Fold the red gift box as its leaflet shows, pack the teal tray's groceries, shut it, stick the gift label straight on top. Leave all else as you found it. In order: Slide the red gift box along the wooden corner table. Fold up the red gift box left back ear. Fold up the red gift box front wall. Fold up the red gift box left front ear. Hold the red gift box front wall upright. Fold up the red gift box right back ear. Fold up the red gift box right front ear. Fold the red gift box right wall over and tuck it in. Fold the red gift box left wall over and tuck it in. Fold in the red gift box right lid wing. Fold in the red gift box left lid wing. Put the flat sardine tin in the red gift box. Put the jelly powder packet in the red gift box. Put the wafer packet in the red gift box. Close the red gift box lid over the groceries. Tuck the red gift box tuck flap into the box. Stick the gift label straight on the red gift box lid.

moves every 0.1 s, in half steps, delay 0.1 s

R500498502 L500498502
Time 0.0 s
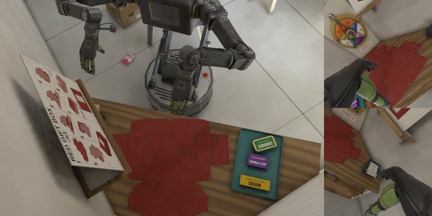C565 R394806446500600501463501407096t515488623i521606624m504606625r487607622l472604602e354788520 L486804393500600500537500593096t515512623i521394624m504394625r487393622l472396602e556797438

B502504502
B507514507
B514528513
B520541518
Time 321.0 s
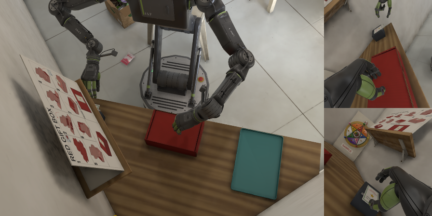C565 R382832421493577437492437423054t515512624i524581625m506582625r490540566l479539559e339799530 L491833376498600500600502507030t515476625i521431626m504431625r488430622l473428609e556801435

Rt501516499i499492500m500493499r500500498l500501499
R500498502t500505500i500497500m500497500r500500499l500501500
Rt501515498i499492499m500491499r500500497l500500498
R502500502498500502500t499499501i500496500m500496501r500500501l500500501 L502498500
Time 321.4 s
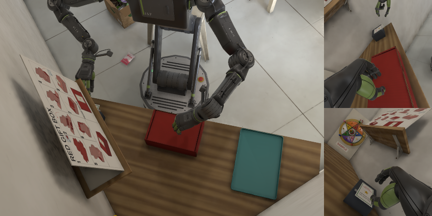C565 R379832421493577436491436424038t516523624i523575625m506576625r490540565l478540559e338798531 L491833376498600500600502507030t515476625i521431626m504431625r488430622l473428609e556801435

R501514506486502503500m500496501 L507498487
R501528510472504503500t500499500m500500501r500500501 L511498469
R503534512465504504500t500498500m500499500 L512498461
R503536510465504504500 L514498461
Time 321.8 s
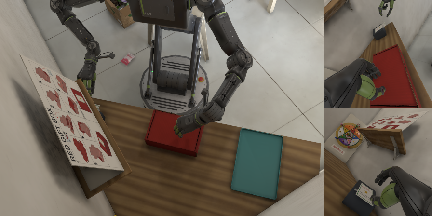C565 R379837422490565424491424436034t515524624i523572625m506573625r490540566l478539559e341805534 L493833370498600500600502507030t515476625i521431626m504431625r488430622l473428609e552800433

R503536508463504506500e524556501 L514498461
R503534506463504506500 L514498461
R504536504463502506500t500504500i500498500m500498500l501500499 L514498461
R502536500465502506500t500503500i500497500m500497500r500500501l501500500 L514498463
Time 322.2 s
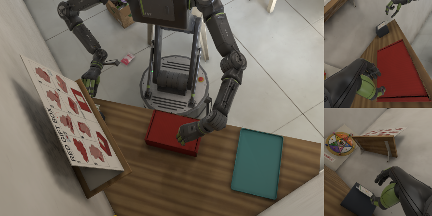C565 R379844423485541410493409459035t515522624i523572625m506572625r490540566l478539559e347818533 L496833361498600500600502507030t515476625i521431626m504431625r488430622l473428609e544796429

R501536492467500505500t500504500i500498500r500500499 L508498479
R498532484471500505500t500503500i500496500m500496500r500500501
R494520477481500504500t500499500i501500500m500499500 L502498502
R495508471492500501500t500504499i500498499m500497499r500500499l500500499
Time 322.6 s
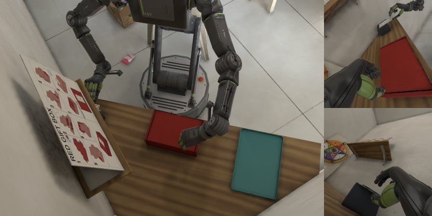C565 R379851419484522404497402478027t515526624i523568625m506568625r490540566l479539559e354828528 L497833358498600500600502506030t515476625i521431626m504431625r488430622l473428609e541793427

R493502467t500504500i500496500m500495500r500501500l500499500
R493500469t500504500i500496500r500501500
R494496481t500502501r500500501l500500501
R498496496500500500500t500501500i500501500m500499500
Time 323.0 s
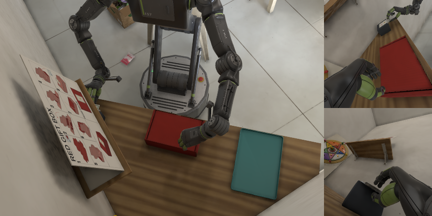C565 R377851413484521404497402479019t515530624i524565625m506563625r490541566l479539559e356829524 L497834358498600500600502507030t515476625i521431626m504431625r488430622l473428609e541794427

Rt500505499i500498500m500497499r500500498l500501498
Rt500502499i500499500m500499499r500500499l501500500
Rt500505499i500497500m500497499r500500498l500500498
Rt500502501i500496501m500496501r500500501l500500501
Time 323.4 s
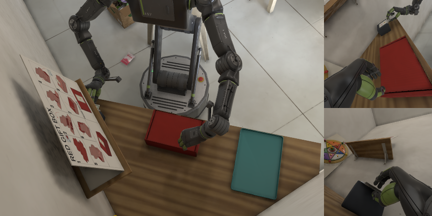C565 R377851413484521404497402479014t516533623i524563625m506562624r490540565l479539559e355829524 L497833358498600500600502507030t515476625i521431626m504431625r488430622l473428609e541794428

Ri500496500m500497501l500500501
Rt499502501i500495500m500496501
Rt500504500i500494500m500495500
Rt500505500i500495500m500495500
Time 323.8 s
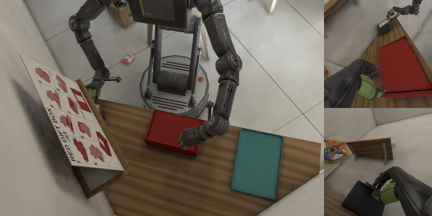C565 R377851413484521404497402479006t515536625i524558626m506557626r490540566l479539560e355829524 L497833358498600500600502507030t515476625i521431626m504431625r488430622l473428609e541794427

Rt500505500i500494500m500494500
Rt500505500i500494500m500499500
Rt500501499i500498499m500498499
Rt500505498i499497498m500497498r500500498l500500499
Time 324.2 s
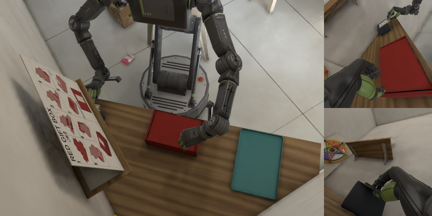C565 R377851413484521403497402479000t515540625i524553626m506554626r490540566l479539560e355829524 L497833358498600500600502507030t515476625i521431626m504431625r488430622l473428609e541794427

Rm500496498r500500497l501500497
Rt500506498i499495498m499495498
Rr500500497
Rr500500497l500500498
Rl500500498
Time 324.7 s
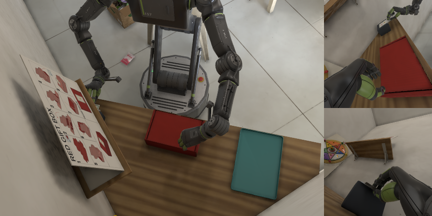C565 R377851413484521403497402479000t515541624i524553625m506553626r490540561l479539556e355829524 L497833358498600500600502507030t515476625i521431626m504431625r488430622l473428609e541794427

Rr500500497l500500498
hold
Rr500501498l500501498 L502498502
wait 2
L500498504
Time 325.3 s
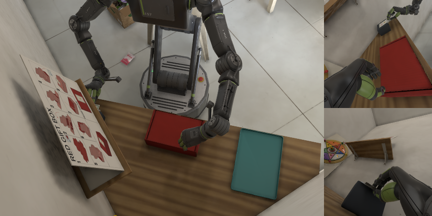C565 R377851413484521403497402479000t515541624i524553625m506553626r490541559l479540553e355829524 L497834358498600500600502507030t515476625i521431626m504431625r488430622l473428609e541793427

hold
R500494502504500500500
R500480500510500499500
R498468496519500496500
R497462492527500495500
